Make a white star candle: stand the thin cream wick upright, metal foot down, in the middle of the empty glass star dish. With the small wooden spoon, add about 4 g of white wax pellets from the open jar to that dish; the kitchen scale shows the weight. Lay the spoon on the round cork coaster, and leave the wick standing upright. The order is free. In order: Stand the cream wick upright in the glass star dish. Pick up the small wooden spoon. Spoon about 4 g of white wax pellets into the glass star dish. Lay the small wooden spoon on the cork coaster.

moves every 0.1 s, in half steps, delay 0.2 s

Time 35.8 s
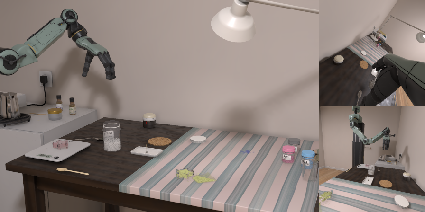C513 R435576722500600500591500458115t519487648i527625649m505626650r484626645e353554672

hold
Rm500498500
Ri497500500m500477498r500488501
Ri495500500m501448482r500451492
Ri493500499m502436455r502430465
Rm502453450r503440438
Rm502480464r504472445
Rm501495486
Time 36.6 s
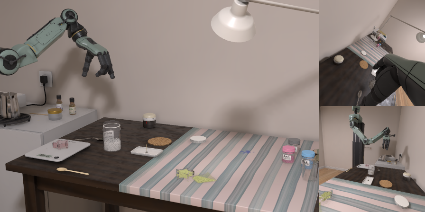C513 R435576722500600500591500458086t519487648i521622649m506563619r484563624e353554672

Rm500498492r500500491
Ri500501500m500500494
R506502493500496500500t500503501i500497500
R514508483500492500500t500507501i500494500
R529516466501484497500t500510501i500491500
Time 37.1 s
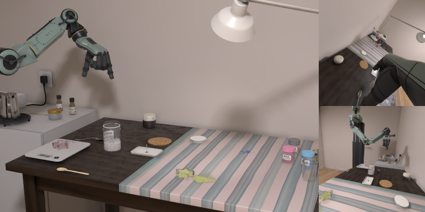C513 R435576722500600500591500459080t520487647i520621650m508552590r487548580e353554672

R545524448501474497500t500511500i500490500
R557530436501468497500t500510500i500490500
R562532431501466497500t500510500i500489498
R561532430500464496500t500510500i500489492
R561532430502464495500t500510496i501490487
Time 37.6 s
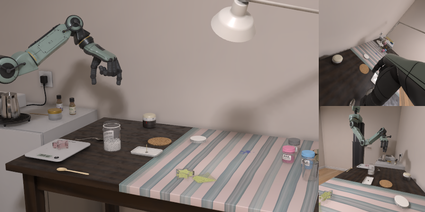C513 R447582709501600500598499480058t520502649i520606650m508553589r487548580e355560662

R561532430502466495500t501511488i502491483
R561534430501466497500t501510484i502492488
R563534429501464497500t501508484i501491494
R563532429502464495500t501508491i501490499
R563532429502464495500t501509496i501489500
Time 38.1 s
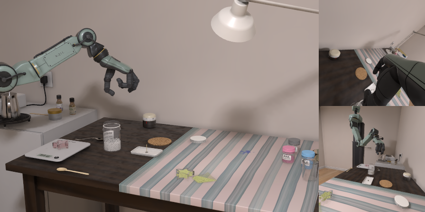C513 R464592690504600501599496514032t521519635i522588631m508553589r487548580e359565646

R561532430502464495500t501510499i501495500
R560530432502466495500i501495500
R559530435501468497500t500505500i500496500
R548524446501474497500t500506500
R532516464501482497500t500499499i500497499r500500499
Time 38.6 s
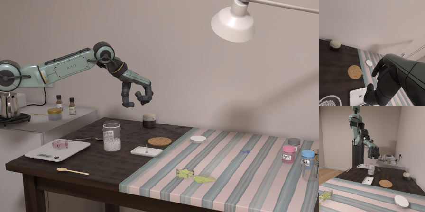C513 R481601671506600503588493546013t522532629i524577631m508553589r487548580e369561633

R516508482501490497500t501507496i502490495m500500497r500500497
R506502493t500500499i500499500m500500501r500500499
R501500497t500502501i500502501m500500501r500500501
Rt500500501i500502501m500500501r500500501
Rt500508497i501493496m500500497r500501498
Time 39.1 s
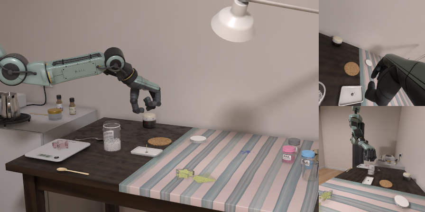C513 R487604664507600505582491557005t523537627i524570629m508553589r487548578e376555627

Rt500501500i500502500m500500501r500500501
Ri499504502m500500501r500500501
R500504500
R500516500e500516500
R500530500e500532500
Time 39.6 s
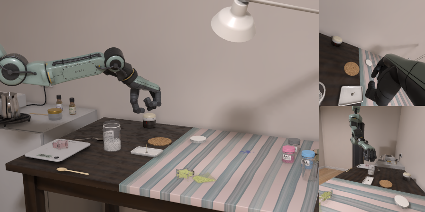C513 R487604664507600505582491557004t523539628i524573630m508553589r487548580e376555627

R500542500e500540500
R500550500e500540500
R500548500e500540500
R500538500e500540500
R500536500e500540500
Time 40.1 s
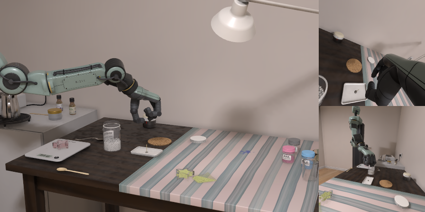C513 R487615664507600505582492557006t522538628i524574631m508553589r487548580e376563627

R500538500e500540500
R500538500e500540500
R500538500e500540500
R500538500e500540500
R500532500e500540500
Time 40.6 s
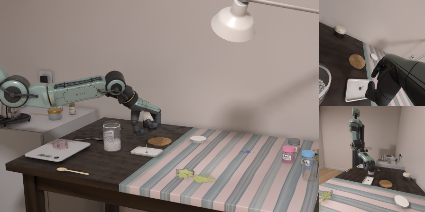C513 R487626664507600505582491557006t522538628i524574631m508553589r487548580e376574627

R500518500e500532500
hold
hold
hold
hold
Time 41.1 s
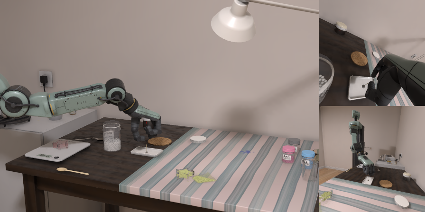C513 R487631664507600505582491557006t522538628i524574631m508553589r487548580e376583627

hold
R499512498
R499524498
R500528500
R500526500
R498522501
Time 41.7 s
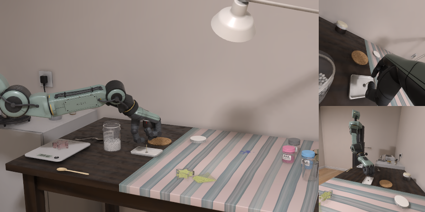C513 R487634664507600505582492557006t522538628i524574631m508553589r487548580e376582627

R500514500
R500506500
R500502500
hold
hold
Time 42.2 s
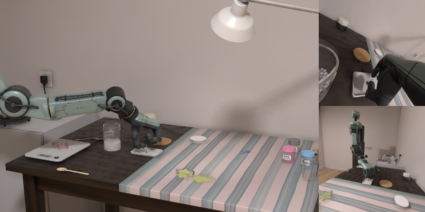C513 R487639664507600505582491557006t522538628i524574631m508553589r487548580e376583627

hold
Rt500504500i501497500
Rt500506500i501495500
hold
Ri500495500
Rt500502500i500495500
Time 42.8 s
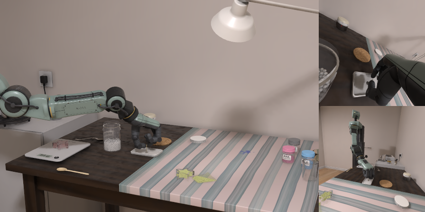C513 R487639664507600505582491557000t522543628i525570631m508553589r487548580e376583627

Rt500502500i500495500
Rt500503500i501495500
Rt500504500
R500496500t500499500i500499500
R497488499t500501499i500498498m500500499r500500499
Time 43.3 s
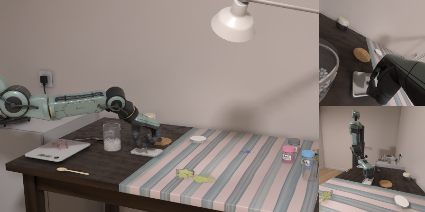C513 R487639664507600505582491557000t522546629i525564631m508552589r487548580e376583627

R487474495500496500500t500503498i500496497m500500496r500500496
R468458488500494500500t501505497
R453448482500490500500i501496498m500500496r500500496
R438444477501488502500m500500496r500500497
R430442474501486502500t501505498i501495498m500500496r500500497
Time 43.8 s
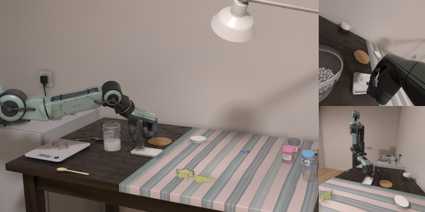C513 R483632662508600505580491559000t522547628i525563630m508553586r487548576e373586626

R424442472499484503500m500500496r500500497
R419446474499482503500m500500496r500501497
R410458485500480504500
R405474492500480504500m500500497r500501497
R400488502500478504500
